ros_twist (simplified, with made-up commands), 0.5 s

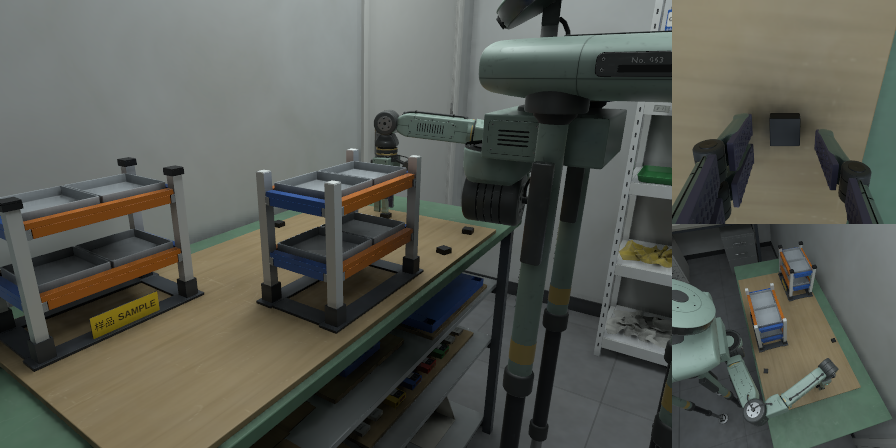R 641 -268 55, 0 0 -100, 6 -100 0, 50. Base. Camera -86 964 461, 57 -76 -31, -80 -59 -1

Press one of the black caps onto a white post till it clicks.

twist: {linear: {x: 0.000, y: 0.000, z: -0.042}, angular: {x: 0.00, y: 0.00, z: 0.00}}
gripper: {position: 0.040}
cmd_vel: {linear: {x: 0.000, y: 0.000}, angular: {z: 0.000}}
